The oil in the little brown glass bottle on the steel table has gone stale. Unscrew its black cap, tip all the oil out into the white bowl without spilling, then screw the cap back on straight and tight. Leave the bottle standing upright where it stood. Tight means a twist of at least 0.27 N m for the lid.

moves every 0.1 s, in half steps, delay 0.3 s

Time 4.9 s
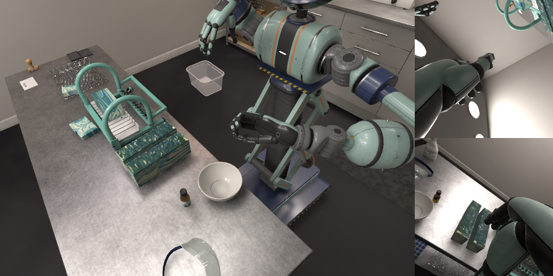C547 R504597445500600500420500439096t515488623i521606624m504606625r487607622e489555536 L511614351412493452547512412000t564404580i523420605m505416611r487422606e648627361

L511554522474524485500
L514552517476522485500
L516548515478520484500
L515544513480518486500
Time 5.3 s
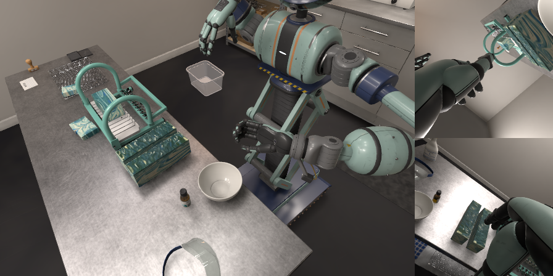C547 R504597446500600500420500439096t515488623i521606624m504606625r487607622e489555536 L511626359403493475526485405000t564404580i523420605m505416611r487422606e646626361

L516536509485516489500
L514530507490512490500
L512524506490510492500
L509516504492508494500
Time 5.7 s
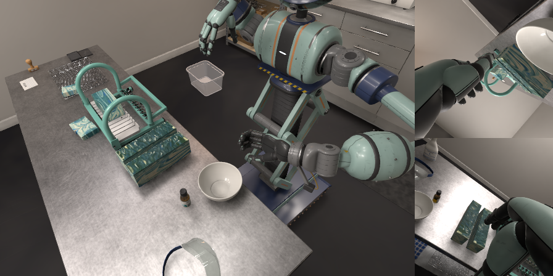C547 R504597446500600500420500439096t515488623i521606624m504606625r487607622e489555536 L514639363400502493506465407000t564404580i523420605m505416611r487422606e645626360

L507508503
L505502503
hold
hold
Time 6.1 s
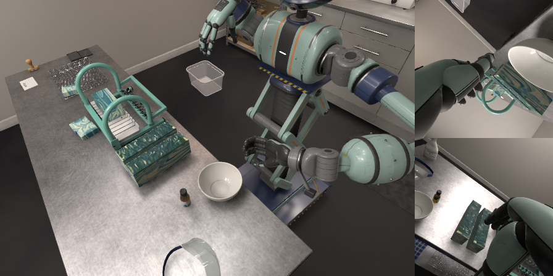C547 R504597446500600500420500439096t515488623i521606624m504606625r487607622e489555536 L516644364400507500497459409000t564404580i523420605m505416611r487422606e645626360

hold
hold
hold
L505496503
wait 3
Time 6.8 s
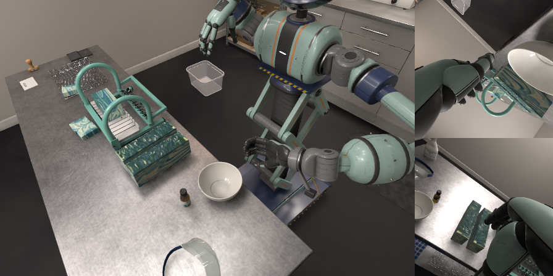C547 R504597446500600500420500439096t515488623i521606624m504606625r487607622e489555536 L516644364400507499498459409000t564404580i523420605m505416611r487422606e645626360

R498504490t500502501i500498501m500497500r500497500
R490512474t500506501i500494501m500494500r500494500
R481524451498498500500t500509501i500491501m500491500r500491500
R472534432498496498500t500510500i500490500m500490500r500490500 L502500500
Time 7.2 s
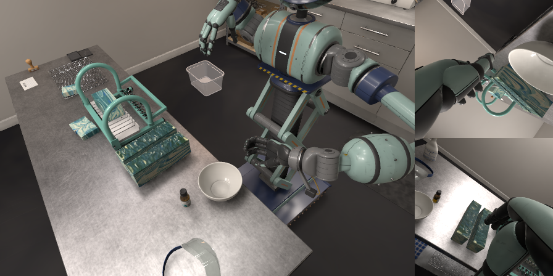C547 R504597445500600500420500439096t515488623i521606624m504606625r487607622e489555536 L516644364400507499498459409000t564404580i523420605m505416611r487422606e645626360

R466540422498496498500t500510500i500490500m500489500r500490500
R466542420t500510500i500490500m500489500r500490500e481528426
R466542420496498499500t500506500i500495500m500495500r500495500e483530426
R467542419496496499500t500505500i500496500m500496500r500495500e481538426
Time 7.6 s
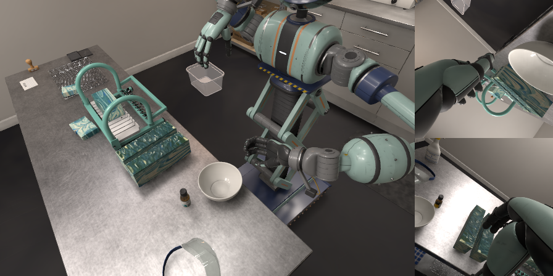C547 R498603433500600499422500438081t515499624i521594625m504595625r488595622e487558528 L516644364400507499498459409000t564404580i523420605m505416611r487422606e645626360

R466546420496496499500t500510500i500496500e485546423
R466546420496496501500t500501500i500499500m500499500r500499500
R466548420496496501500t500499500m500499500r500499500
R466546422494496499500i500501500
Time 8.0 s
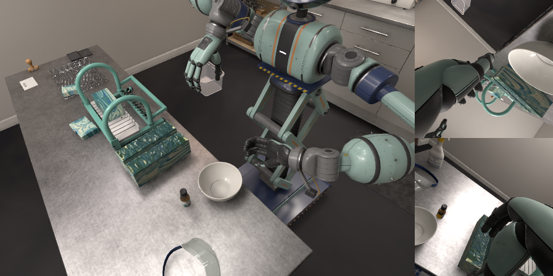C547 R489614412501600498423500436062t515509624i521585625m504587625r488586622e484564510 L516644364400507499498459409000t564404580i523420605m505416611r487422606e645626360

R466548424494496499500
R467548425496496499500
R466550424496496499500
R468554423494496499500
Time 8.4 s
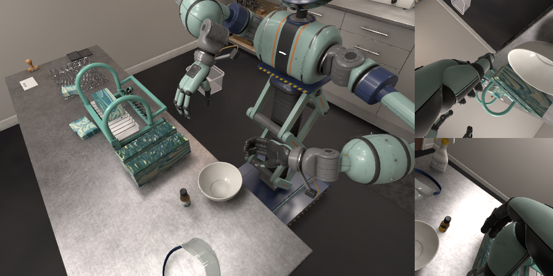C547 R480625394502600496425499433062t515508624i521585625m504586625r488586622e483574496 L516644364400507499498459409000t564404580i523420605m505416611r487422606e645626360

R469556427494496499500
R470556429494494499500
R471558433494494499500e520606424
R474562438493494497500e525624427
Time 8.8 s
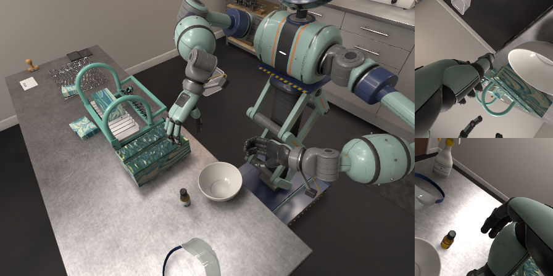C547 R474636379503600494427498431062t515508624i521585625m504586625r488586622e484583485 L516644364400507499498459409000t564404580i523420605m505416611r487422606e645626360

R476570450493494497500e534612433
R481570459493494497500
R488562472496494499500
R495556487
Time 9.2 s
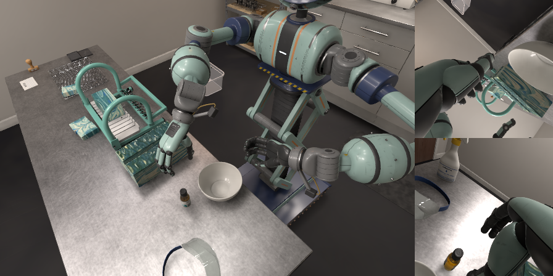C547 R467650363505599491431497428062t515508624i521585625m504586625r488586622e488601471 L516644364400507499498459409000t564404580i523420605m505416611r487422606e645626360

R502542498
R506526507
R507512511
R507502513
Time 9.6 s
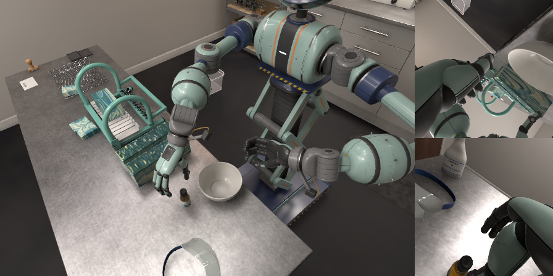C547 R463664356506599490433496426062t515508624i521585625m504586625r488586622e495614463 L516644364400507499498459409000t564404580i523420605m505416611r487422606e645626360

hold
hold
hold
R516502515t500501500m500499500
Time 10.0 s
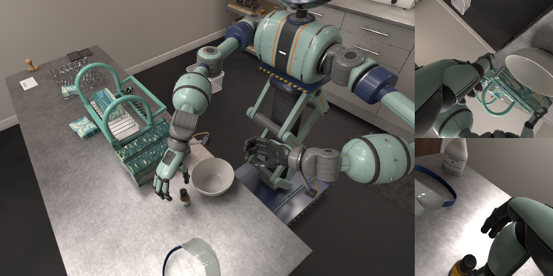C547 R463666355506599489433496426062t515508624i521585625m504586625r488586622e497617461 L516644364400507499498459409000t564404580i523420605m505416611r487422606e645626360

R524512517t500505500i500496500m500496500r500496500
R524520515498500500500i500495500m500495500r500495500
R517524513t500505500i500495500m500495500r500495500
R513520511t500504500i500495500m500495500r500495500
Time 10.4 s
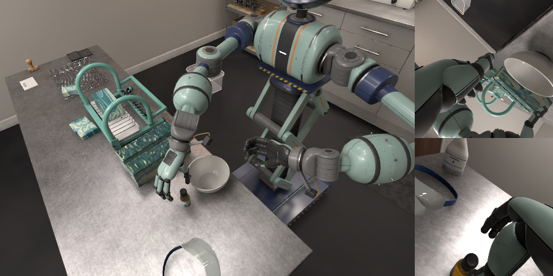C547 R465668355506599489433496426060t515510624i521585625m504584625r488585622e495617463 L516644364400507499498459409000t564404580i523420605m505416611r487422606e645626360

R508512510t500504500i500495500m500495500r500495500
Rt500504500i500495500m500495500r500495500
R506500509t500504500i500495500m500495500r500495500
Rt500504500i500495500m500495500r500495500
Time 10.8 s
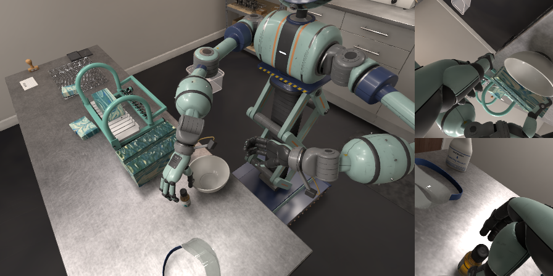C547 R466673356506599488433495426049t515515624i521579625m504579625r488579622e493619464 L516644364400507499498459409000t564404580i523420605m505416611r487422606e645626360

Rt500504500i500495500m500495500r500495500
Rt500504500i500495500m500495500r500495500
Rt500504500i500495500m500495500r500495500
Rt500504500i500495500m500495500r500495500
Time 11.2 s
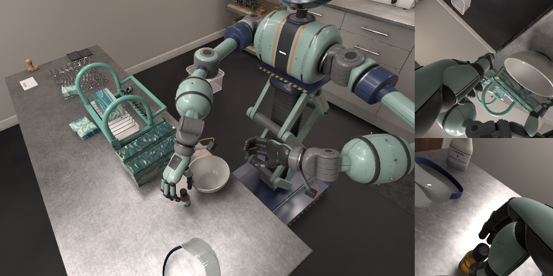C547 R466673356506599488433495426037t515520624i521571625m504571625r488572622e494619463 L516644364400507499498459409000t564404580i523420605m505416611r487422606e645626360

Rt500504500i500495500m500495500r500495500
Rt500504500i500495500m500495500r500495500
Rt500504500i500494500m500495500r500495500
Rt499505500i500494500m500495500r500495500
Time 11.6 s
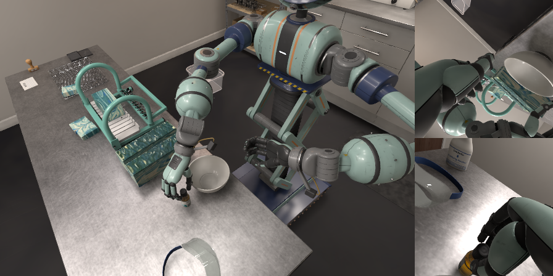C547 R466673356506599488433495426027t515524624i521566626m504566625r488566622e494619463 L516644364400507499498459409000t564404580i523420605m505416611r487422606e645626360

Rt499502500i500494500m500495500r500495500
Rt499500500i500499500m500497500r500495500
Rt501509498i500495498m500498499r500495500
Rt502518495i500492497m500497498
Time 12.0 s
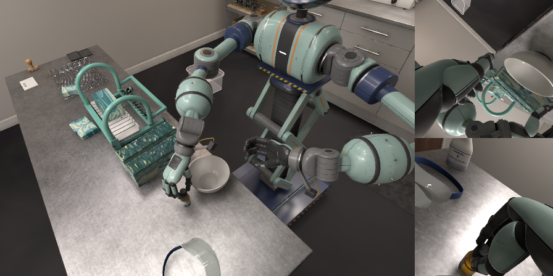C547 R466673356506599488433495426018t515527625i521560626m504560626r488559622e494619463 L516644364400507499498459409000t564404580i523420605m505416611r487422606e645626360

Rt503523493i499488496m500495497
Rt502521493
Rt502520494i499487495m501492497r500499500
R508496510i499486495
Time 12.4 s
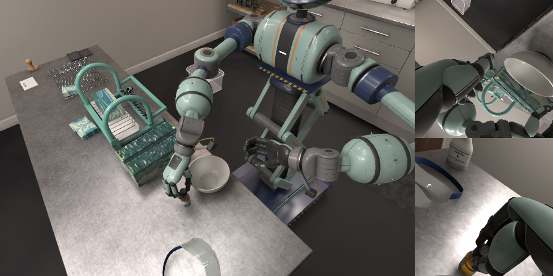C547 R466673356506599488433495426016t515529624i522559626m504560626r488554622e494619463 L516644364400507499498459409000t564404580i523420605m505416611r487422606e645626360

R509494512
hold
hold
hold
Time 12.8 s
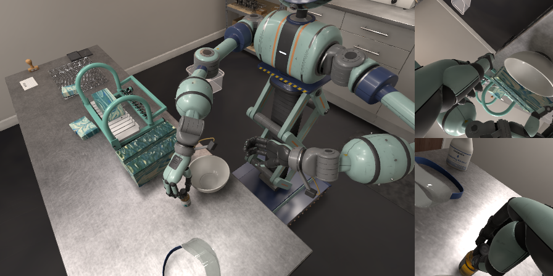C547 R466673356506599488433495426015t515529624i521559626m504560626r488553622e493619464 L516644364400507499498459409000t564404580i523420605m505416611r487422606e645626360

R507488511
R507478511
R505460515
R508446519
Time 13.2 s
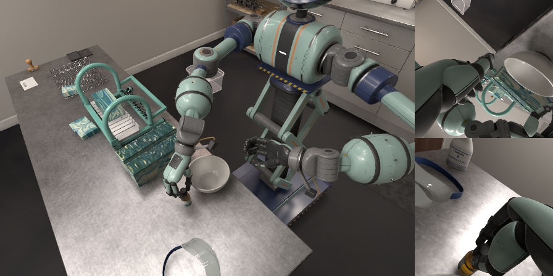C547 R466673356506599489433495426015t515529624i521559626m504560626r488553622e493619464 L516644364400507499498459409000t564404580i523420605m505416611r487422606e645626360

R508430525496506499500 L499498506
R509420533493514497500e483480516 L492498512498502500500
R507416541491520498500e477478526 L484500520498504500500
R507418548487522497500e472472531 L474502528500506500500
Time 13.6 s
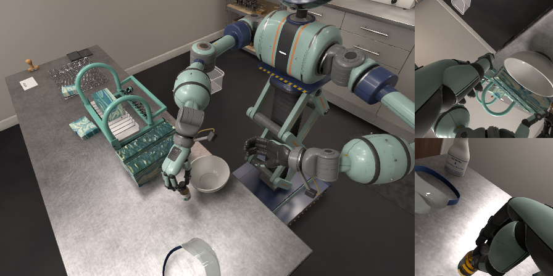C547 R467662359506599487432494427015t515529624i521559626m504560626r488553622e489612468 L516644364400507499498459409000t564404580i523420605m505416611r487422606e645626360

R505422558487524497500e468470542 L463502537500508500500
R507432566487526497500 L456502543500510500500
R508440574485528495500 L448502551500512500500
R508452580485530495500 L445504555500512500500
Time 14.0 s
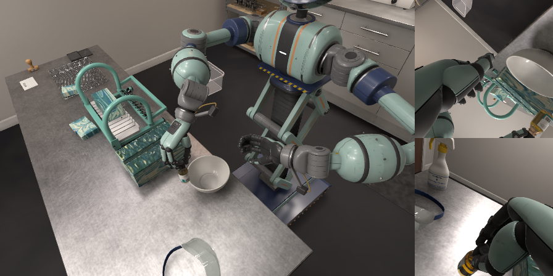C547 R468646366505597478422490438015t515529624i521559626m504560626r488553622e482605475 L511645369400507503494458409000t564404580i523420605m505416611r487422606e641627359

R508464582487530495500 L443502556500512500500
R512472581487530495500 L441504556500512500500e406510492
R513484577485530495500 L441504556500512500500
R514492573485530495500 L443502556500512500500
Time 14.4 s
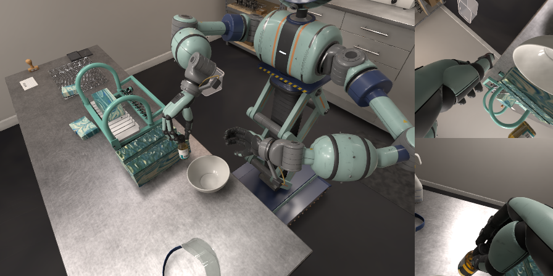C547 R469634382502594465410486458015t515529624i521559626m504560626r488553622e474597490 L499646380401507512486458410000t564404580i523420605m505416611r487422606e628629356

R518496564487530495500 L445502555500512500500
R520500551487528495500 L448504553500510500500
R519502537489524496500 L457504545500508500500
R518504525491520496500e503498493 L465502535500508500500
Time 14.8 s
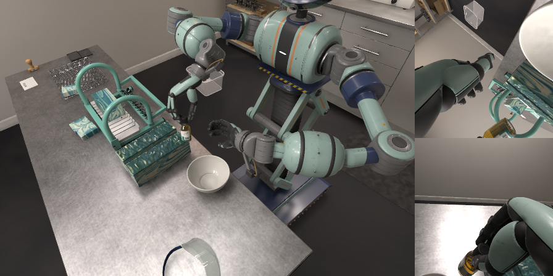C547 R472630400495588453402486484015t515529624i521559626m504560626r488553622e469594503 L484647394403507523476459412000t564404580i523420605m505416611r487422606e607631356

R518502514495512497500e504496491 L477500524
R516502509e502504491 L487498515500502500500
R512502506 L498498509
hold
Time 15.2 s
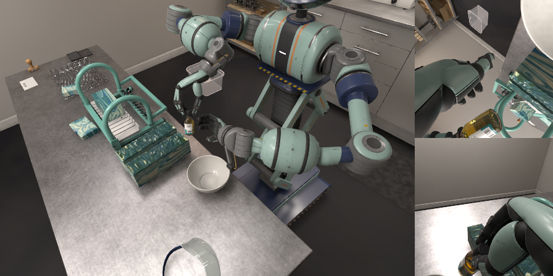C547 R475631405490584447401488500015t515529624i521559626m504560626r488553622e469592504 L475648402404507528471459414000t564404580i523420605m505416611r487422606e596632357

hold
L502498502
hold
hold
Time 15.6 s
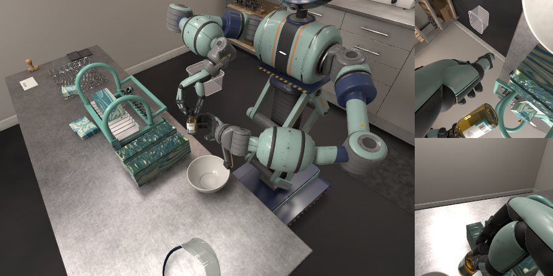C547 R476631406490585448401488500015t515529624i521559626m504560626r488553622e469592504 L475648403405507529471459414000t564404580i523420605m505416611r487422606e595632358

hold
R504500501
hold
hold
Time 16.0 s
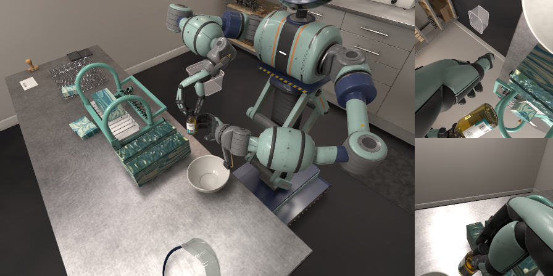C547 R476631406490585448401488500015t515529624i521559626m504560626r488553622e469592504 L475648403405507529471459414000t564404580i523420605m505416611r487422606e595632358

hold
R513500505i499487495m500491496
R524500507498502500500
R537502508
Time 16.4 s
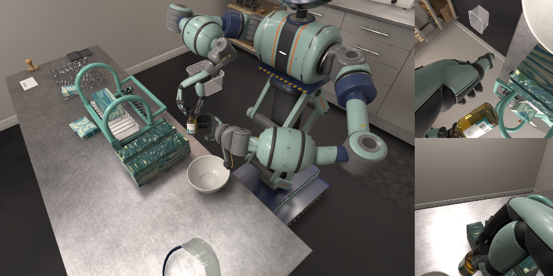C547 R476631405490585448401488500015t515529624i521559626m504560626r488553622e469592504 L475648403405507529471459414000t564404580i523420605m505416611r487422606e595632358

R543504511498500502500
R543504511
R539504510
R528502506
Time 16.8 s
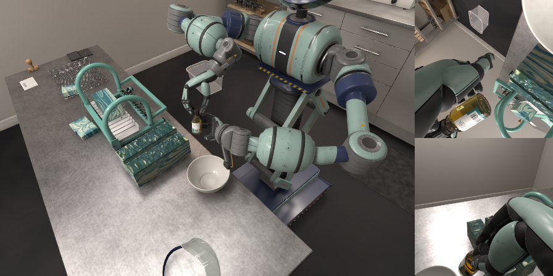C547 R481632407489584447401488501015t516529624i521559626m504559626r488553622e470592502 L475648403405507529471459414000t564404580i523420605m505416611r487422606e595632358

R517500504
hold
R505498503
hold
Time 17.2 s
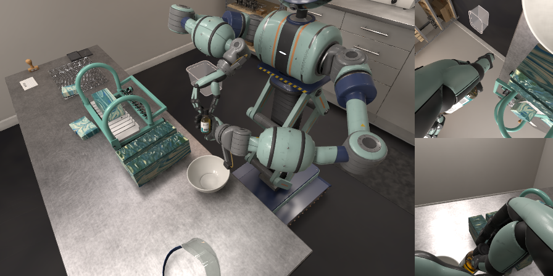C547 R488633408489584446401487501015t516529624i521559626m504559626r488553622e471591499 L475648403405507529471459414000t564404580i523420605m505416611r487422606e595632358

hold
Li500505498m500505498r500505498
Li500513493m500514492r501514492
Li500512493m500514492
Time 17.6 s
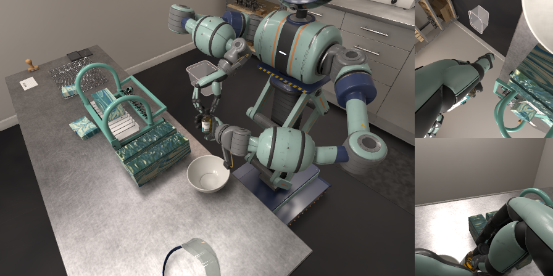C547 R488633408489584447401487501015t516529624i521559626m504559626r488553622e472591499 L475648403405507529471459414000t564404580i523420605m505416611r487422606e595632358

Li499511492m500513491r501512491
Li499509491m500511490r500510490
Li500509490m500510489r500509490
Li500507490m501508489r500507489
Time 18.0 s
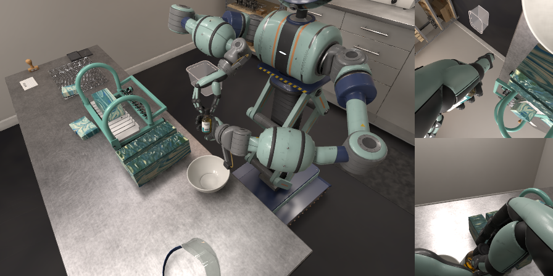C547 R488633408489584447401487501015t516529624i521559626m504559626r488553622e472591499 L475648403405507529471459414000t564404580i523432598m505430603r488435598e595632358

Li500506490m501507489r500506489
Li500506490m500507488r500505492
Li500500501m500507488r500499502
Li500500499m500503495r500500499
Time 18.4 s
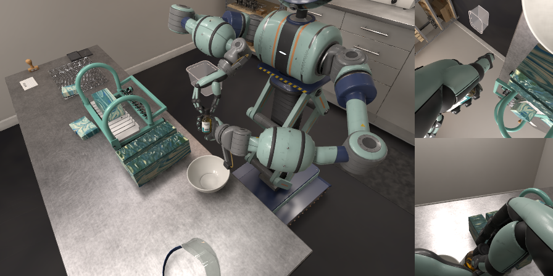C547 R488633408489584447401487500015t516529624i521559626m504559626r488553622e472591499 L475648403405507529471459414000t564404580i522443586m505442589r488446585e595632358

Lt499500500i500500499m500500499r500500499
Lt497499500m500501498
Lt496498499i500502497m500501497r500501497
Lt495498499i500502496m500501496r500502496
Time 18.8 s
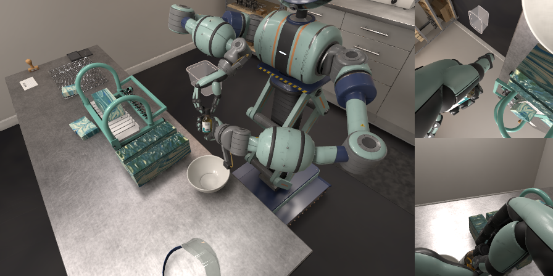C547 R489633408489584447401487500015t515529624i521558626m504559626r488553622e472591499 L474648403405508529471459414000t564404580i522445583m505448582r488448583e595632358

Lt495498499i500502495m500502495r500502496
Lt495498499r500502496
Li500502495m500502495r500502496
Lt497499499m500502495r500502496
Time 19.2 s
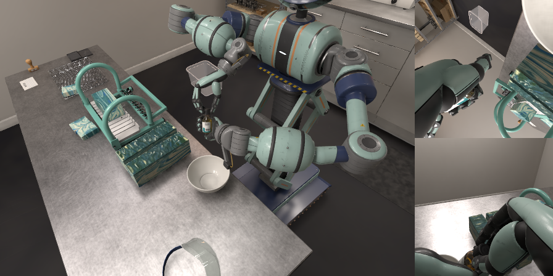C547 R489633408489584447401487500015t514529624i521558625m504559626r488553622e472591499 L474648403405508529471459414000t559402579i522448581m505449581r488450581e595632358

Li500502495r500502496
Lm500501495r500502496
Li500502495m500501494
R502498502t506521494 Lr500502496
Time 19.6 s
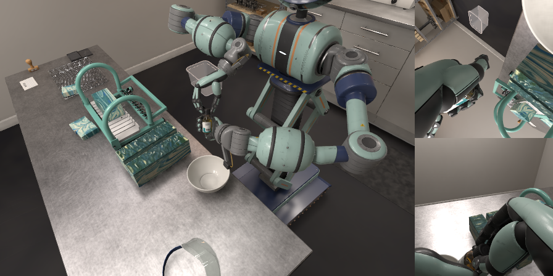C547 R489633408489584446401487500015t514529624i521558625m504559626r488553622e472591499 L474648403404508529471459414000t555401578i522450579m505451580r488452579e595632358

R504498499 Lm500501494
R506498499 Li500501495m500501494r500501496
R506498499 Li500501495r500501495
R506498499 Lm500501494
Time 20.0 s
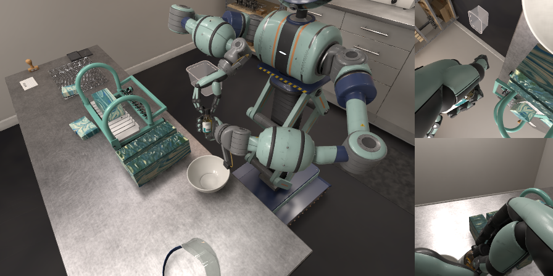C547 R489633408489584446401487500015t513529624i521558625m504559626r488553622e472591499 L474648403405508529471459414000t554400577i522451579m505453579r488454578e595632358

R506498499 Li500501495r500501495
R506498499 Lm500501494r500501495
R505496497t508521493m501491495 Li500501495
Li500501494m500501494r500501495
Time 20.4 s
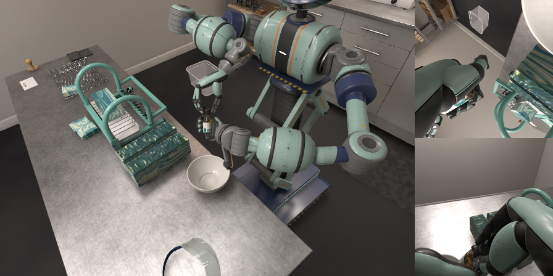C547 R489633407489584447401487500015t513529624i521558625m504560626r488553622e472591498 L475648403405507529471459414000t554400577i522453578m505454578r488455577e595632358

hold
Lm500500494r500501495
Li501501494m500500494
Rt509517495i499489496m500492496 Lr500501495
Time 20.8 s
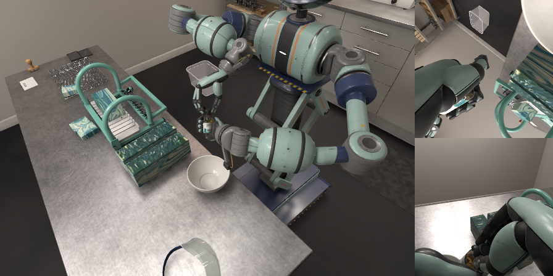C547 R489632406489584447401487500015t513529624i521558625m504561626r488553622e473591497 L475648403405507529470459414000t554400577i522454577m505455577r488457576e595632358

R504500501t508512498i499501499m500494497r500501500 Lm500500494
Rt505489503i500529500m499516501r499513503 Li500500494m500500493r500501495
Rt504454496i501556491m499545496r498541501 Li500500494
Rt499439486i500562484m500558488r499560492 Lt502500501i500500494m500500493r500500495
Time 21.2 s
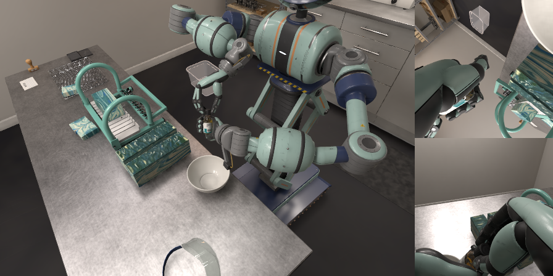C547 R489632406489584447401487500015t513529624i521558625m504561626r488553622e473591497 L475648403405507529470459414000t554401577i522456576m505456577r488458575e595632358

R503498503t498450481i499539484m500547484r501559481 Lt505501501i500500494r500500494
Rt497475485r502536483 Lt507502502
Rt499491492i500507494m500510494 Lt507503501i500500494m500500493
Rt499496496m500506496r500507495 Li500500493r500500494
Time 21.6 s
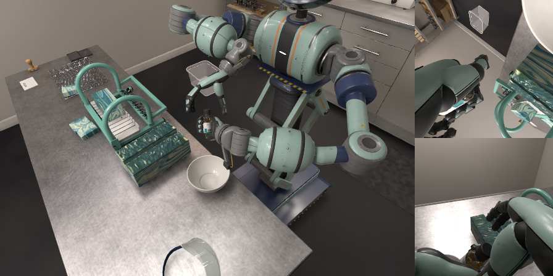C547 R490633406489584447401487500096t517481619i522618615m504611620r486603620e473591497 L475648403405507529471459414000t556401578i522457575m505458576r489459574e595632358

R504500501500500498500
R506508499504500489500r500502498 Lm500499493
R507518496508498480500 Li500499493m500499493r500500494
R508530490513496466500
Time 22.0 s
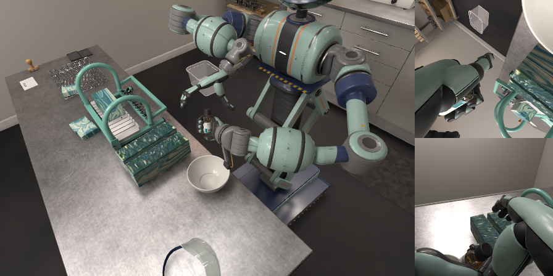C547 R490633406489584447401488500096t515464607i521629607m504629609r487630605e473591497 L475648403405507529471459414000t564404579i522459574m505460575r489461573e595632358

R507540486516496460500 Lm500499493
R507544484511498467500 Li501499493m500499493r500500494
R505544485506498480500 Lm500499492
R506536488
